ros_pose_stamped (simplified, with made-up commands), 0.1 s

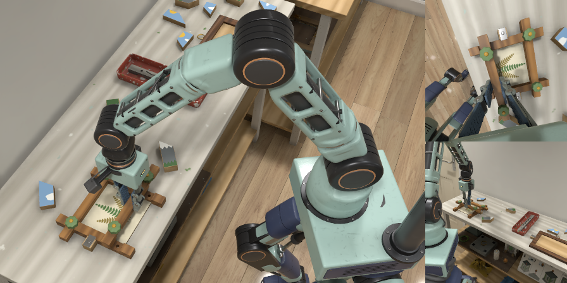R 484 -82 873, -1 0 -100, 83 -55 -1, 21. Base. Camera 401 525 1930, -10 -58 -81, -99 14 2
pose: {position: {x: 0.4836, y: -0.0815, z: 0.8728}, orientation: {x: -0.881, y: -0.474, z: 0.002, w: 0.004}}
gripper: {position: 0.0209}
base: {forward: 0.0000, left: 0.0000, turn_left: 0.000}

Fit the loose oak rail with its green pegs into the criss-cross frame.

pose: {position: {x: 0.4840, y: -0.0614, z: 0.8616}, orientation: {x: -0.881, y: -0.474, z: 0.002, w: 0.006}}
gripper: {position: 0.0000}
base: {forward: -0.0001, left: 0.0000, turn_left: 0.000}
